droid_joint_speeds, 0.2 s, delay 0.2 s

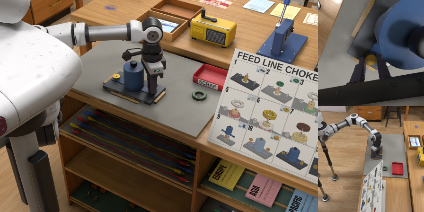R joints -54 94 88 102 86 91 168, 747 25 50, 1 0 -100, 59 80 0, 25. Torso joints 476. Base. Camera -223 -704 929, 64 46 -62, 59 -80 2

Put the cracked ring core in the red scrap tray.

[0.00, 0.01, -0.01, 0.00, -0.01, 0.01, -0.02, 0.68, 0.000, 0.000, 0.000, 0.00]
